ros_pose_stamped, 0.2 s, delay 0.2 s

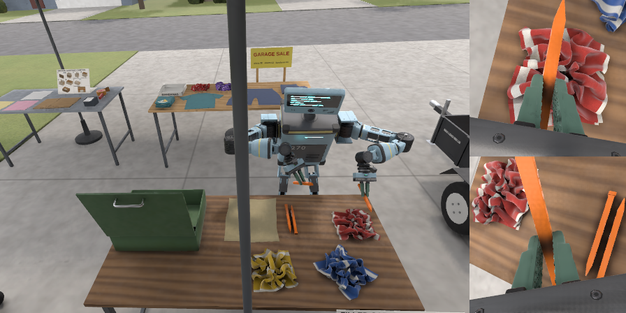R 478 -79 245, 42 45 -79, 50 -84 -21, 13. L 503 267 174, 64 -2 -77, -2 -100 1, 13. Base. Camera 1727 -343 1265, -83 -7 -56, -5 100 -5
right_pose: {position: {x: 0.4780, y: -0.0790, z: 0.2450}, orientation: {x: -0.920, y: -0.217, z: -0.272, w: 0.180}}
right_gripper: {position: 0.0131}
left_pose: {position: {x: 0.5032, y: 0.2673, z: 0.1735}, orientation: {x: 0.940, y: -0.006, z: 0.342, w: 0.007}}
left_gripper: {position: 0.0128}
base: {forward: 0.0000, left: 0.0000, turn_left: 0.000}

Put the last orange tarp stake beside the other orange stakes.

right_pose: {position: {x: 0.4780, y: -0.0789, z: 0.2451}, orientation: {x: -0.920, y: -0.217, z: -0.272, w: 0.181}}
right_gripper: {position: 0.0083}
left_pose: {position: {x: 0.5032, y: 0.2673, z: 0.1736}, orientation: {x: 0.940, y: -0.006, z: 0.342, w: 0.007}}
left_gripper: {position: 0.0002}
base: {forward: 0.0000, left: -0.0651, turn_left: 0.002}
